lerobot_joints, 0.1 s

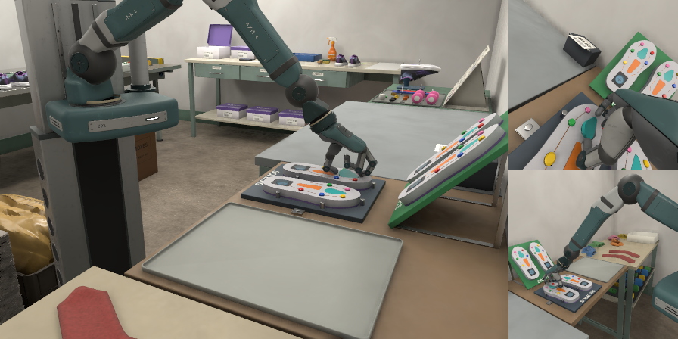R joints -38 48 92 1 9, 563 413 30, -4 9 -100, 86 50 1, 31, tips 15 15 108, 16 78 108, 6 44 66. Torso joints 624. Camera 1171 -352 388, -74 58 -34, 62 79 0
{"j1.pos": -37.6, "j2.pos": 48.3, "j3.pos": 92.4, "j4.pos": 1.4, "j5.pos": 9.3, "grip.pos": 32, "thumb_x.pos": 15.3, "thumb_y.pos": 15.4, "thumb_z.pos": 107.8, "index_x.pos": 16.2, "index_y.pos": 78.2, "index_z.pos": 108.2, "middle_x.pos": 6.2, "middle_y.pos": 43.7, "middle_z.pos": 66.1, "t1.pos": 624.1}

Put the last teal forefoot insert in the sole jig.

{"j1.pos": -37.6, "j2.pos": 46.9, "j3.pos": 92.7, "j4.pos": 2.4, "j5.pos": 9.3, "grip.pos": 33, "thumb_x.pos": 15.3, "thumb_y.pos": 14.2, "thumb_z.pos": 108.4, "index_x.pos": 16.3, "index_y.pos": 77.8, "index_z.pos": 107.6, "middle_x.pos": 6.2, "middle_y.pos": 43.7, "middle_z.pos": 67.0, "t1.pos": 624.0}
